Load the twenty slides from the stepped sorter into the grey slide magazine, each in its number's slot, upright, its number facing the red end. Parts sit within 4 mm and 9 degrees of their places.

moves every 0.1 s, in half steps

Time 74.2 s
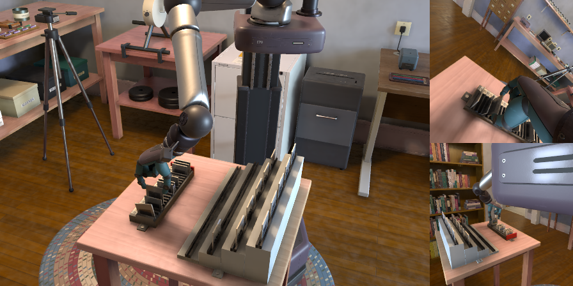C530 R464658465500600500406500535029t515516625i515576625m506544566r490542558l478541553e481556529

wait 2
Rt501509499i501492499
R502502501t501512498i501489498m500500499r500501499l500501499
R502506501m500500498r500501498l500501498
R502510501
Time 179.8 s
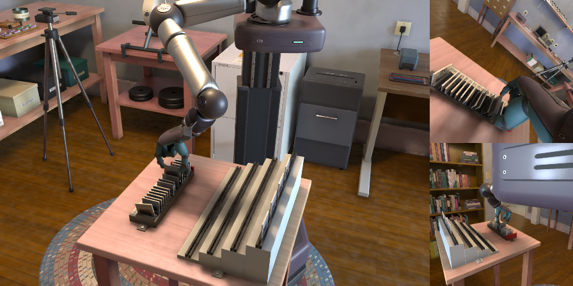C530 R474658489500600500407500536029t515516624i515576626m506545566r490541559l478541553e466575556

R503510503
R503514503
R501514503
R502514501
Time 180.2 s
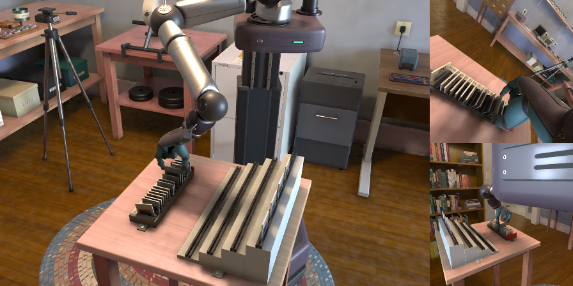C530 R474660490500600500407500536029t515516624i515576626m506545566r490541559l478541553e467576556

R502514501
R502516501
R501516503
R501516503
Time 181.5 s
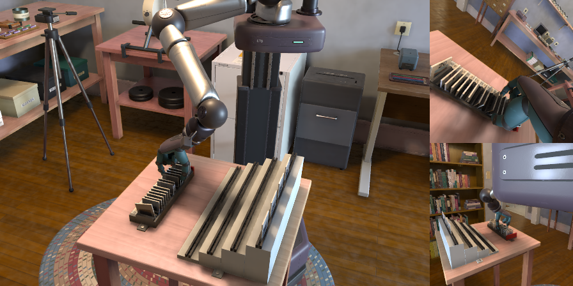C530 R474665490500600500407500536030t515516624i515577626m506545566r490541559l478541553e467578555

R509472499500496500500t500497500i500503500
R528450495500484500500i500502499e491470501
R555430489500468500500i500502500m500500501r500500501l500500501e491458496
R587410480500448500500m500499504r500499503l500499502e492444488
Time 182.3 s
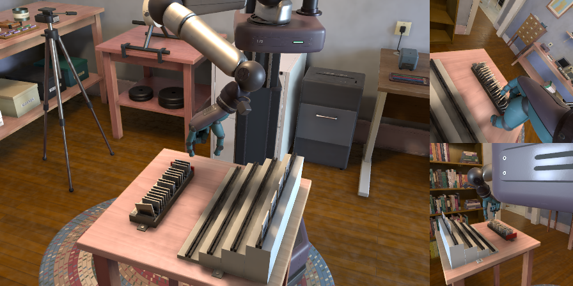C530 R500640483500600500401500483034t515513624i515581626m506544572r490539563l479539557e467562549

R664442461500402500500m500500502r500500502e530452441
R659466463500406500500r500500502l500500501e534466441
R649484466500410500500l500500502e535474443
R635496468498420499500e535484448
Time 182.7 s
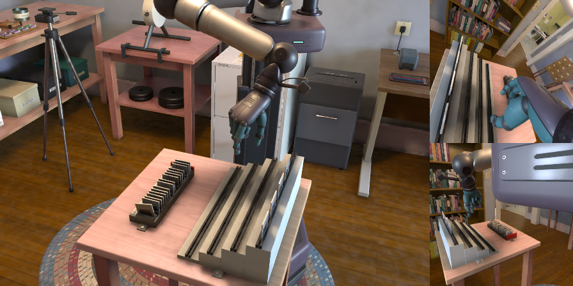C530 R527632476499600501426500433034t515513624i515581626m506544574r491539565l479539559e473556538

R618500472499430497500r500501501e531490457
R598502479499442497500e527494466
R577502483501454498500e523492473
R553506488500468500500e518498479
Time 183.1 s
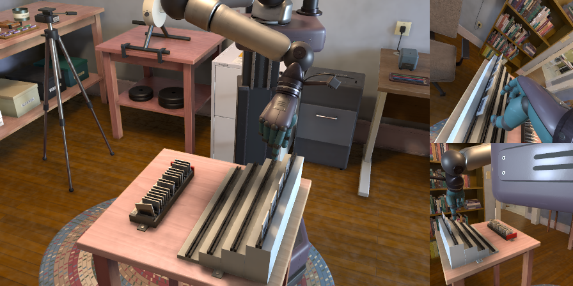C530 R546632472500600500456500410034t515513624i515581626m506544574r491540566l479539560e478554531

R534508493498478499500e512498488
R516510498e504502495
R506510501
hold
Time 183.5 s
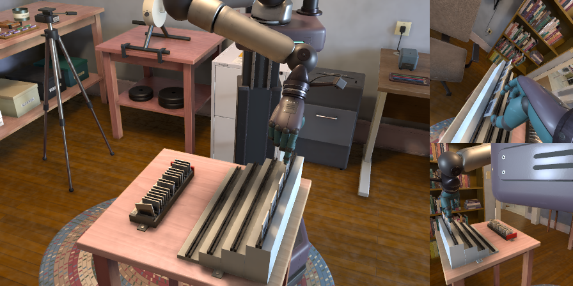C530 R550633470500600500465500406034t515513624i515581626m506544574r491540566l479539560e480555530

hold
hold
R499502502
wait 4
R499502502
hold
hold
R498512504
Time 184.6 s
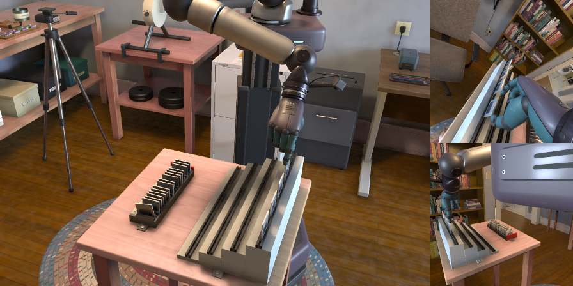C530 R550634470500600500465500406034t515513624i515581626m506544574r491540566l479539560e480555530

R498522504
R498532504
R499538502
R499534502e500520500
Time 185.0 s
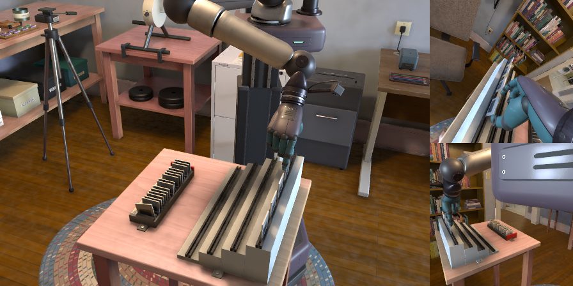C530 R550638471500600500465500406034t515513624i515581626m506544574r491540566l479539560e480557530

R501524503t500505500i500495499
R501512503
Ri500495500
Rt500501500i500499500
R499500502t500505500i501494500m500500498r499500498l500501498
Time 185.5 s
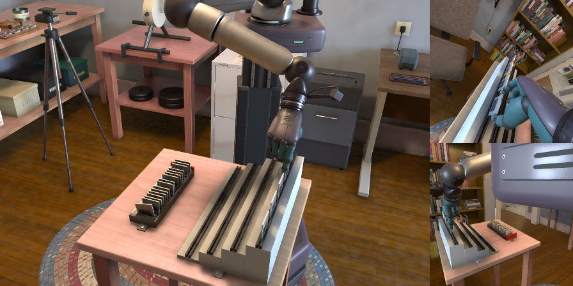C530 R550641471500600500465500406030t515516624i515578626m506544574r491540566l479539560e480560529

R499494502t500506499m500500497r500500497l501500497
R496486500500502500500t501507499i501493499m500500497r500500497l501500497
R477476499500512500500t500507499i500493499m500500497r500500497l501500497
R452474495500524500500m500500497r500500497e484480517
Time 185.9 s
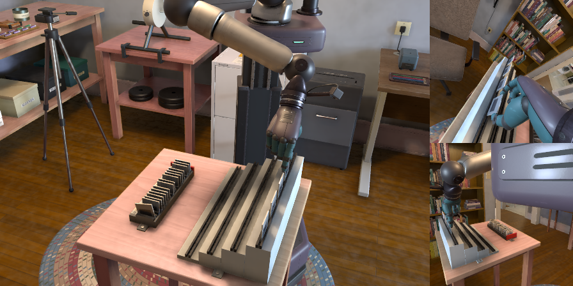C530 R549639470500600500463500407029t515516624i515577625m506544571r490540562l479539557e480558530

R420480490500540500500m500500497r500500497l500500498e478486526
R394488483500554500500i501493499m500500497r500501498l500501498e473498532
R370496479500566500500e472504536
R353500479500574500500m500500498r499501499e474504535
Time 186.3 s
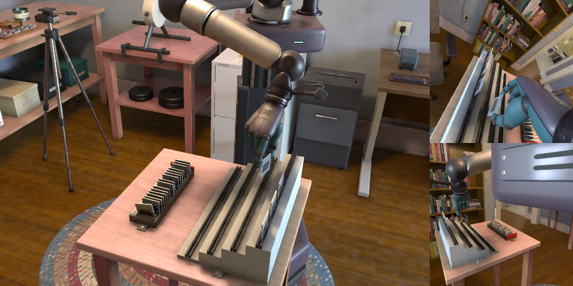C530 R532636468500600500438500421029t515516624i515576625m506544567r490541560l479540554e476557535

R343500477500580500500e479504530
R336500476502584501500t501507499r500501499l500501499e483510525
R336502476502584501500e492514514
R340502478501582503500e498514506
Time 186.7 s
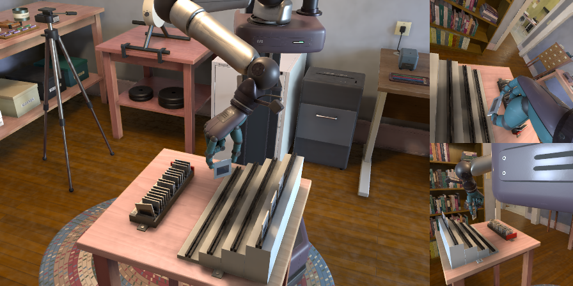C530 R504636463501600501408501460029t515516624i515576625m506544566r490542559l478541553e472559540

R348502479499578502500e503512497
R359504479499572502500e506510492
R373516481499566502500e514520482
R388532483499558502500
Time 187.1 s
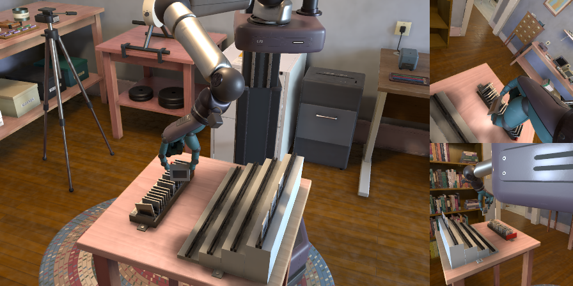C530 R479637459501600500400500503029t515516624i515576625m506544566r490542559l479541553e473562539

R406552486499548502500
R423572491499540502500
R442582493499530502500
R460582496499522502500
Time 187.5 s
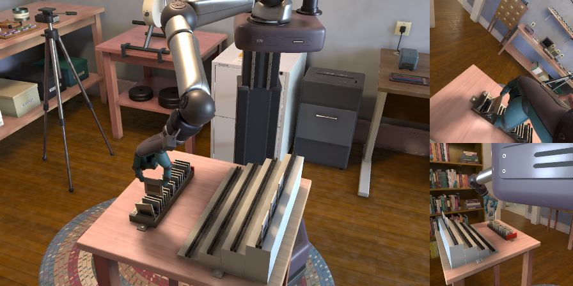C530 R464648457500600500404500530029t515516624i515576625m506544566r490542559l479541553e478569534

R477568499
R489550500
R497528501
hold
